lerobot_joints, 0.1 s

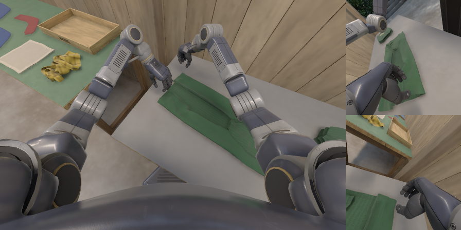R joints 7 62 -36 49 44 -68 -19, 686 -62 130, 1 0 -100, 79 62 1, 30, tips 15 25 124, 21 69 125, 4 69 125, -12 70 122, -28 72 109. L joints 14 61 -46 57 79 -103 -84, 518 64 129, -1 0 -100, 47 89 0, 30, tips 15 -24 124, 21 -69 125, 4 -69 125, -12 -70 122, -28 -72 109. Torso joints 587. Base. Head 0 62. Camera 99 0 629, 47 0 -88, 0 -100 0
{"right_j1.pos": 7.0, "right_j2.pos": 61.9, "right_j3.pos": -35.6, "right_j4.pos": 49.0, "right_j5.pos": 43.6, "right_j6.pos": -67.5, "right_j7.pos": -19.4, "right_grip.pos": 31, "right_thumb_x.pos": 15.3, "right_thumb_y.pos": 24.7, "right_thumb_z.pos": 124.3, "right_index_x.pos": 20.9, "right_index_y.pos": 69.2, "right_index_z.pos": 125.5, "right_middle_x.pos": 3.6, "right_middle_y.pos": 69.4, "right_middle_z.pos": 125.4, "right_ring_x.pos": -12.5, "right_ring_y.pos": 69.8, "right_ring_z.pos": 121.8, "right_little_x.pos": -27.8, "right_little_y.pos": 71.8, "right_little_z.pos": 109.2, "left_j1.pos": 14.0, "left_j2.pos": 61.1, "left_j3.pos": -46.0, "left_j4.pos": 56.6, "left_j5.pos": 78.5, "left_j6.pos": -103.5, "left_j7.pos": -84.1, "left_grip.pos": 31, "left_thumb_x.pos": 15.1, "left_thumb_y.pos": -24.3, "left_thumb_z.pos": 124.2, "left_index_x.pos": 21.0, "left_index_y.pos": -69.3, "left_index_z.pos": 125.2, "left_middle_x.pos": 3.9, "left_middle_y.pos": -69.3, "left_middle_z.pos": 125.3, "left_ring_x.pos": -12.4, "left_ring_y.pos": -69.9, "left_ring_z.pos": 121.6, "left_little_x.pos": -27.8, "left_little_y.pos": -71.5, "left_little_z.pos": 109.5, "t1.pos": 587.0, "forward.pos": 0.0, "left.pos": 0.0, "turn_left.pos": 0.0, "pan.pos": 0.1, "tilt.pos": 62.0}

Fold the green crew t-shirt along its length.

{"right_j1.pos": 7.0, "right_j2.pos": 62.2, "right_j3.pos": -35.6, "right_j4.pos": 49.0, "right_j5.pos": 43.8, "right_j6.pos": -67.8, "right_j7.pos": -19.3, "right_grip.pos": 31, "right_thumb_x.pos": 15.4, "right_thumb_y.pos": 24.6, "right_thumb_z.pos": 124.3, "right_index_x.pos": 20.9, "right_index_y.pos": 69.2, "right_index_z.pos": 125.4, "right_middle_x.pos": 3.7, "right_middle_y.pos": 68.8, "right_middle_z.pos": 125.4, "right_ring_x.pos": -12.4, "right_ring_y.pos": 69.4, "right_ring_z.pos": 121.8, "right_little_x.pos": -27.9, "right_little_y.pos": 72.0, "right_little_z.pos": 109.2, "left_j1.pos": 14.0, "left_j2.pos": 61.3, "left_j3.pos": -45.9, "left_j4.pos": 56.7, "left_j5.pos": 78.7, "left_j6.pos": -103.7, "left_j7.pos": -83.9, "left_grip.pos": 31, "left_thumb_x.pos": 15.2, "left_thumb_y.pos": -24.2, "left_thumb_z.pos": 124.2, "left_index_x.pos": 21.0, "left_index_y.pos": -69.3, "left_index_z.pos": 125.2, "left_middle_x.pos": 3.9, "left_middle_y.pos": -69.8, "left_middle_z.pos": 125.3, "left_ring_x.pos": -12.4, "left_ring_y.pos": -69.9, "left_ring_z.pos": 121.5, "left_little_x.pos": -27.8, "left_little_y.pos": -71.7, "left_little_z.pos": 109.5, "t1.pos": 578.7, "forward.pos": 0.0, "left.pos": 0.0, "turn_left.pos": 0.0, "pan.pos": 0.1, "tilt.pos": 61.9}
